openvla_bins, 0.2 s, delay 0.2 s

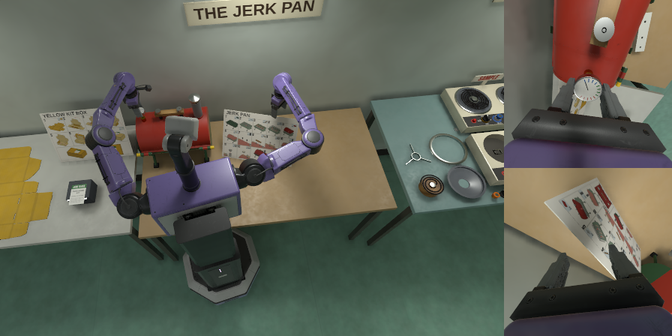R 143 -303 1618, 0 48 87, -63 68 -37, 74. L -579 -295 1572, 1 49 87, 17 86 -48, 48. Base. Camera 1591, 0 -48 -88

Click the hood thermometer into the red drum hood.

128 128 128 128 128 128 202 128 131 134 128 127 128 103 128 128 128
